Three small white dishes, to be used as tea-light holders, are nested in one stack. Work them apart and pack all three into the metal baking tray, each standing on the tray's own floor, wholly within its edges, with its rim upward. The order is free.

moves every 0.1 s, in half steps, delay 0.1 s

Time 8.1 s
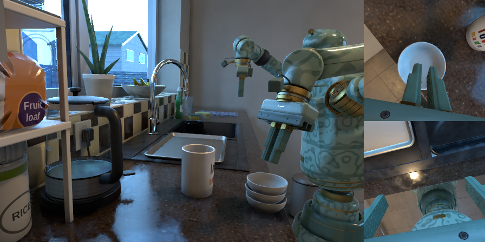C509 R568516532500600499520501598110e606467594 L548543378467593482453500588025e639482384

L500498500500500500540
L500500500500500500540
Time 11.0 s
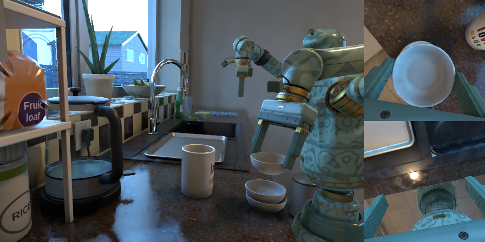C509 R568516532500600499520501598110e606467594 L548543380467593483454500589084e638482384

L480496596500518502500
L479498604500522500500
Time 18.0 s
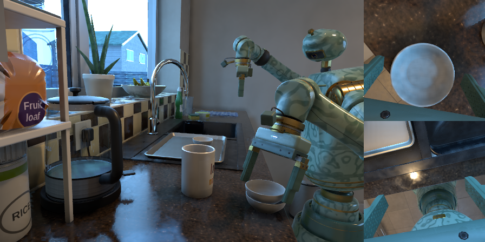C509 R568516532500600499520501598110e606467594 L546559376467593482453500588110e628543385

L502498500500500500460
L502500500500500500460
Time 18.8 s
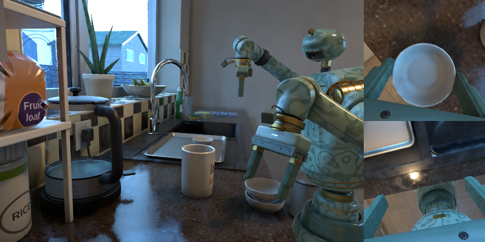C509 R568516532500600499520501598110e606467594 L547557376467593482453500588083e628542385

L504452503
L509454505
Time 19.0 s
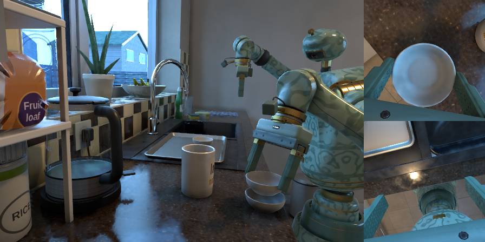C509 R568516532500600499520501598110e606467594 L547553376467593482453500588083e628539384

L513460506
L510476503
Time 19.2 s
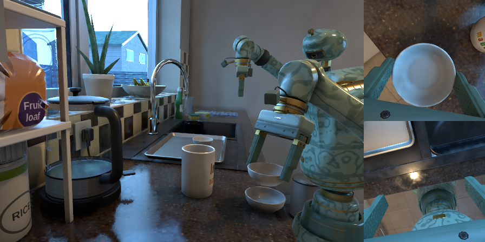C509 R568516532500600499520501598110e606467594 L548548377467593482453500588083e627535383

hold
hold
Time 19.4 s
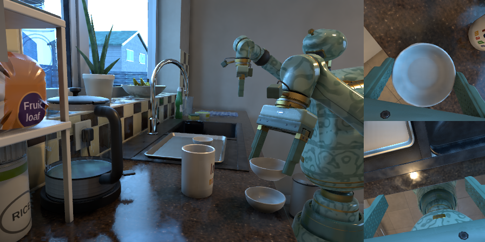C509 R568516533500600499520501598110e606467594 L549546377467593482453500588083e628534382

hold
L498496528500504500500
L492494557500510500500
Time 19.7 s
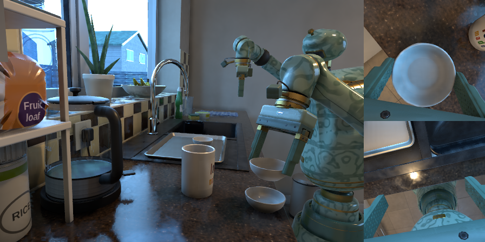C509 R568516532500600499520501598110e606467594 L548546377467593482453500588083e628534382

L486494579500514500500
L482496592502518500500
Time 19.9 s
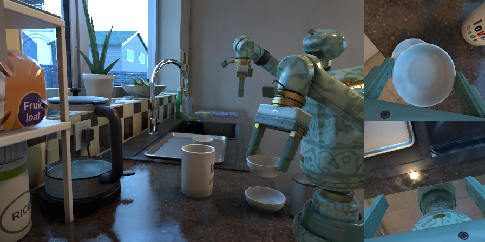C509 R568516532500600499520501598110e606467594 L547546383466593483456501590083e627532382

L480496598502522500500
L477496600502524500500
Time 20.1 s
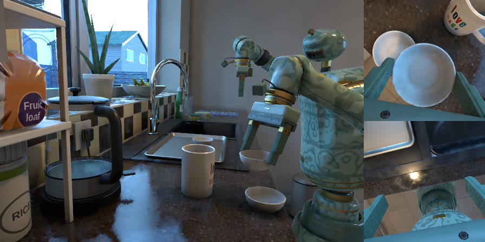C509 R568516533500600499520501598110e606467594 L545545394466593485462500592083e625528381

L473496599502526502500
L467496598502528502500
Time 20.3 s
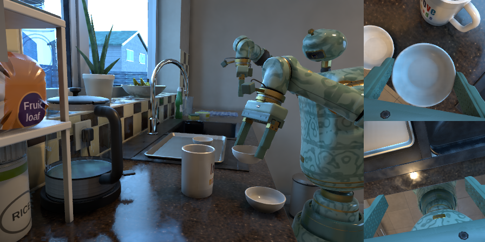C509 R568516532500600499520500598110e606467594 L543545405465593489470500595083e622521381

L464496596500528500500
L460496593500528500500
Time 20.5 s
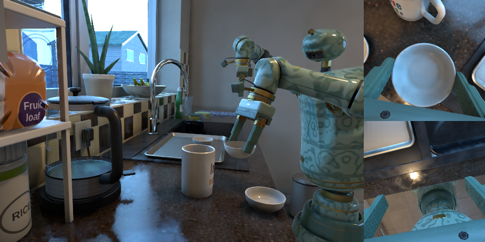C509 R568516532500600499520500598110e606467594 L539545415463593492480500598083e619510382

L454498592502528502500
L450498592502528502500
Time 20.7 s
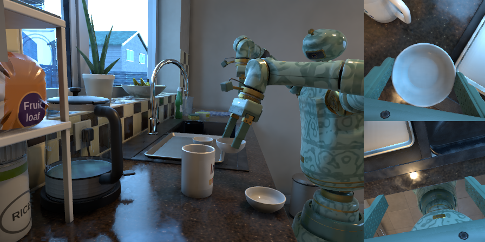C509 R568516532500600499520500598110e606467594 L535545426464593496490501600083e613495385

L449498590502530502500
L447500589502530502500
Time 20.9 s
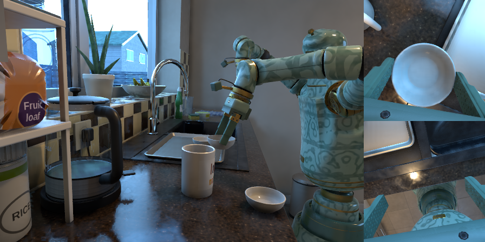C509 R568516532500600499520500598110e606467594 L529546436463593500501501600083e606486392

L445500589502528502500
L443500589502528502500
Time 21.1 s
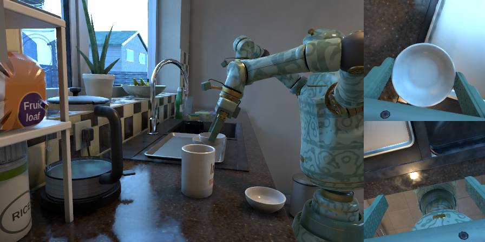C509 R568516533500600499520500598110e606467594 L524546446463593504512500599083e599482398

L441500586502526502500
L441500584500524502500e440506566
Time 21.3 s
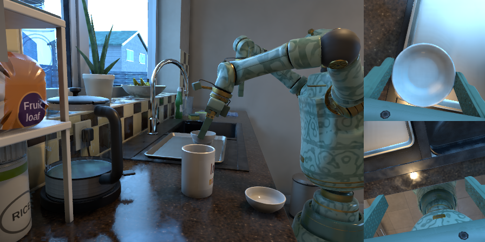C509 R568516533500600499520500598110e606467594 L517547456464593508522500597083e592479406

L441502584500524502500
L440508582502522502500
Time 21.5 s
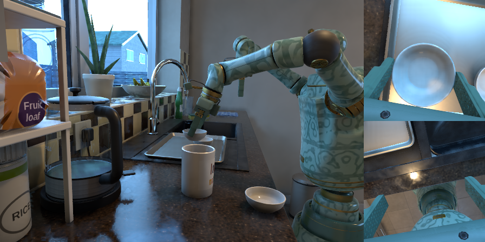C509 R568516533500600499520501598110e606467594 L511547465465593511531500595083e585480414

L445522575502518502500
L454536564500514502500
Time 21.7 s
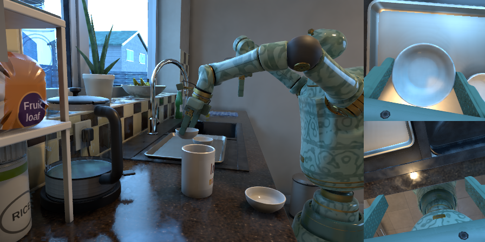C509 R568516533500600499520501598110e606467594 L504548474466593514539500592083e579482422

L469544544500508502500
L482546524
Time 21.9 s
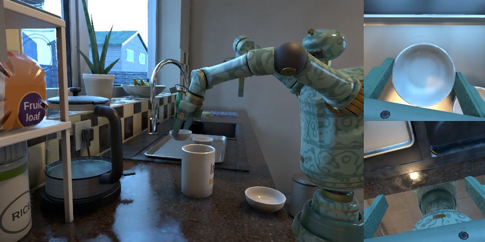C509 R568516533500600499520501598110e606467594 L499553481467593516544500590083e574485429

L492538511
L497526504e494522499
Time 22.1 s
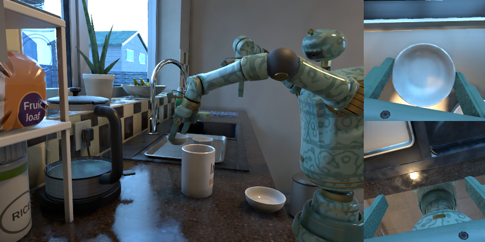C509 R568516533500600499520501598110e606467594 L497558484467593517545500589083e571488433

L500512500e499514494
hold
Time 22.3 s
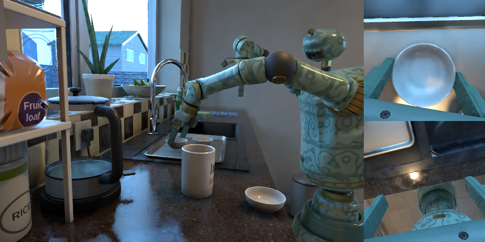C509 R568516533500600499520501598110e606467594 L497561485467593517545500589083e571491433

hold
hold
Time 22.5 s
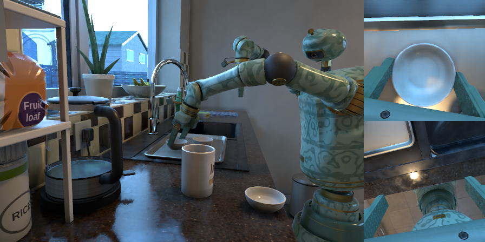C509 R568516532500600499520501598110e606466594 L497562485466593517545500589083e571491433

L500498500500500500527
hold
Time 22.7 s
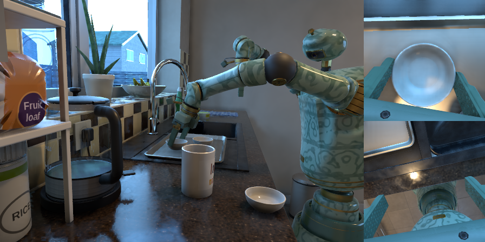C509 R568516533500600499520501598110e606466594 L497562485466593517545500589083e571491433

hold
hold
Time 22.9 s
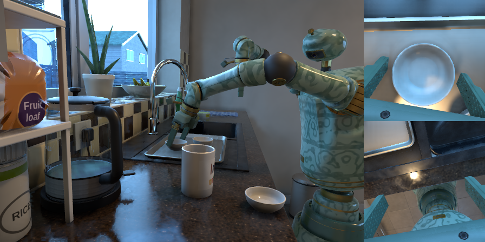C509 R568516533500600499520501598110e606467594 L497562485466593517545500589110e571491433

L502494500
L505474497
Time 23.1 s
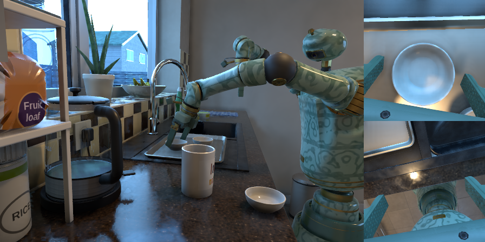C509 R568516533500600499520501598110e606466594 L497562485466593517545500589110e571491433

L510452489
L525440467500494500500
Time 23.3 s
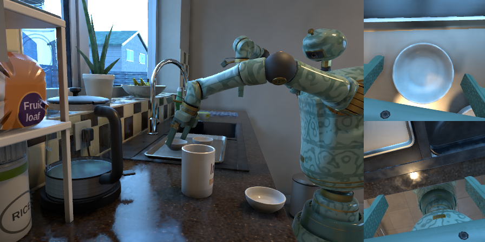C509 R568516533500600499520501598110e606467594 L497560485466593517545500589110e571490432

L542442446500488500500
L557462429500484500500
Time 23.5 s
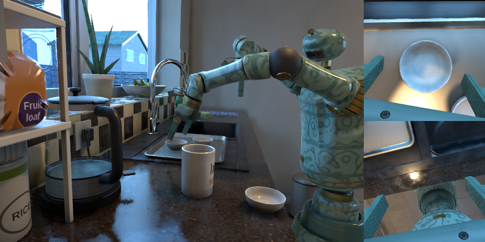C509 R568516533500600499520501598110e606467594 L499553481466593516543500590110e574486429

L564484418500480498500
L567496415500476498500
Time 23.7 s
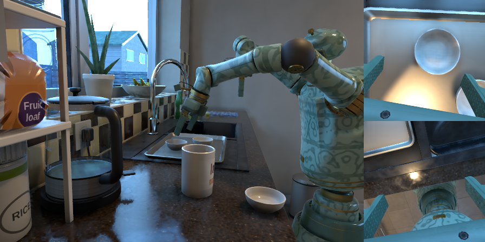C509 R568516533500600499520501598110e606467594 L505548474465592514538500593110e579482421

L567500413500472500500e562502422
L568502411500472500500
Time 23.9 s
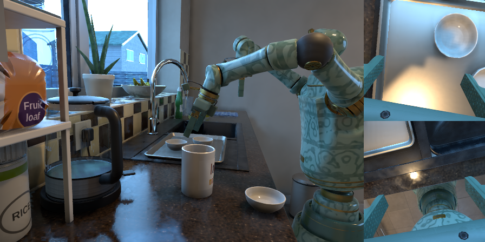C509 R568516533500600499520501598110e606467594 L512548464464593511530500596110e586480412

L566502409500472498500
L564500408500470498500
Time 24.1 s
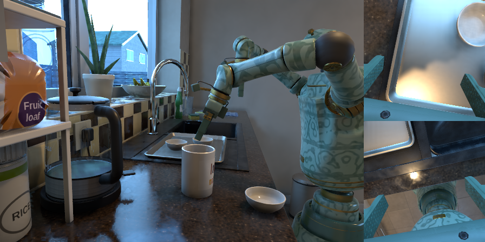C509 R568516533500600499520501598110e606467594 L520548455462592508519500598110e593482403

L562502408498468498500
L560502408498468498500e568562439
